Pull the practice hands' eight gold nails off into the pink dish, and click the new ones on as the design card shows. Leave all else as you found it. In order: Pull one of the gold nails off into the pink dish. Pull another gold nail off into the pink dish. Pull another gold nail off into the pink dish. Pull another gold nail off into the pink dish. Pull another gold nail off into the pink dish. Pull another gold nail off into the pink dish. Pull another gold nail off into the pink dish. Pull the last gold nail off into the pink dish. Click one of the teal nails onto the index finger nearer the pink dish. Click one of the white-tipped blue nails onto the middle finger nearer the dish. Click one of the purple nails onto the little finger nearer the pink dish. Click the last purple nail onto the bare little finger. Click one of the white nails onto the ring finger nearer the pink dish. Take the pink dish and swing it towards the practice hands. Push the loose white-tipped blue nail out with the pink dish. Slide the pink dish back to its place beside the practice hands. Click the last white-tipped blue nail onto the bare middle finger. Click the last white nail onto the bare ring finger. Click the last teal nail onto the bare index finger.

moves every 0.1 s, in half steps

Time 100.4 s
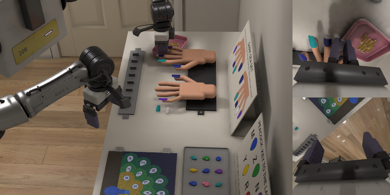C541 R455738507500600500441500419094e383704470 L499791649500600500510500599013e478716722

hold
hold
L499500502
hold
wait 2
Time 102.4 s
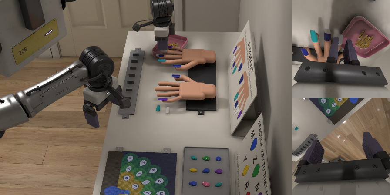C541 R455738507500600500441500419094e383704470 L500785650500600500510500599016e476714724

L531482570500510500500
L543492593500522500500
L546498601500532500500
L544504600500538500500
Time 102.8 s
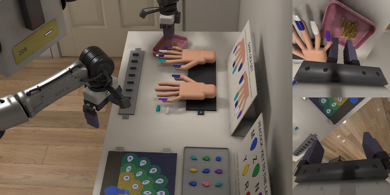C541 R455738507500600500441500419094e383704470 L506783664500600500521500598016e465711732

L545510598501536498500e460496523
L535528580503528499500
L524552553500518500500
L512560526500510500500
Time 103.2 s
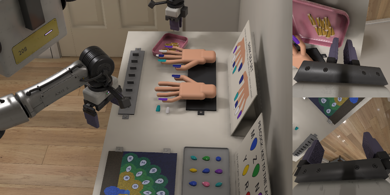C541 R455738507500600500441500419094e383704470 L515789683500600500543500590016e460710735

L505548509
L502528501
L500512500
hold
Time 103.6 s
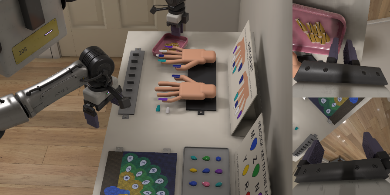C541 R455738507500600500441500419094e383704470 L515796685500600500545500589016e463711733

hold
L500510500500502500500
L502520501500504500500
L502524501
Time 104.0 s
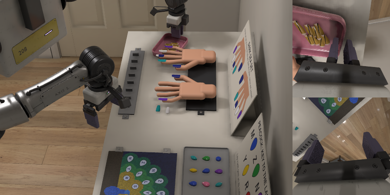C541 R455738507500600500441500419094e383704470 L516799684500600500547500589016e464711733

L502522501500502500484
hold
L500504500
hold
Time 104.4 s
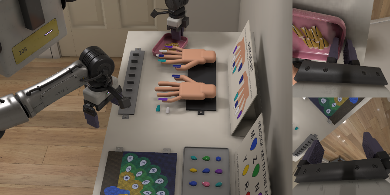C541 R455738507500600500441500419094e383704470 L516801685500600500547500588016e465711732

hold
hold
hold
L496500503500494500500
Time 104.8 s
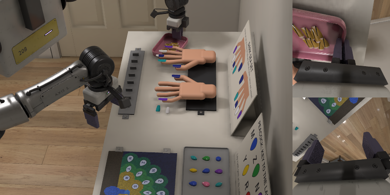C541 R455738507500600500441500419094e383704470 L516801685500600500547500588003e465711732

L491500505500486500500
L485500508500474500500
L478500510500464500500
L472500509500452500500
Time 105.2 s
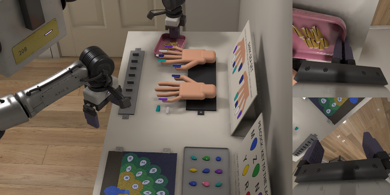C541 R455738507500600500441500419094e383704470 L512801686500600500527500596003e463710733

L465500508500444500500e476498513
L460500506500436500500e474498512
L455500501500430500500e474498512
L452500493500424500500e477494511
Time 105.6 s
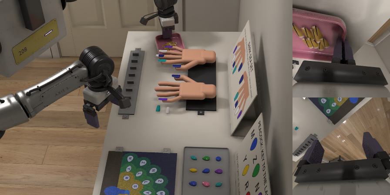C541 R455738507500600500441500419094e383704470 L503801687500600500480500598003e457709736

L453500487500422500500e480496510
L457500480500420500500e485498508
L459500474499420502500e491504505
L463500470500422500500
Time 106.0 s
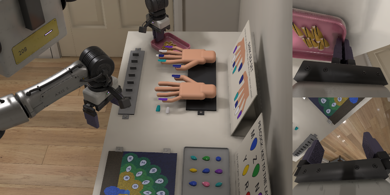C541 R455738507500600500441500419094e383704470 L495801683500600500430500571003e454709737

L469500468500426500500
L477500465500432500500
L483500466500438500500
L488500464500448500500
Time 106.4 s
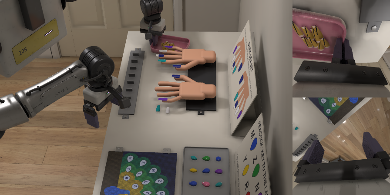C541 R455738507500600500441500419094e383704470 L490801676500600500405500531003e457710736

L491500458500456500500
L493500453500468500500
L495500449500480500500
L493500444500492500500
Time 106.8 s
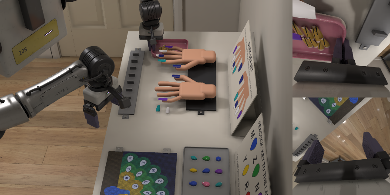C541 R455738507500600500441500419094e383704470 L488801666500600500401500511003e464713733

L493500439
L494500438500500500500
L494500438
L493500439
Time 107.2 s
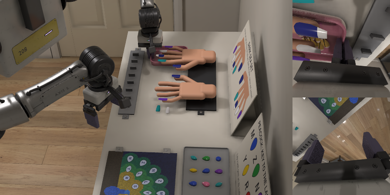C541 R455738507500600500441500419094e383704470 L487801653500600500401500511003e474716725

L493500439
L494500438
L494500438e554508446
L494500438
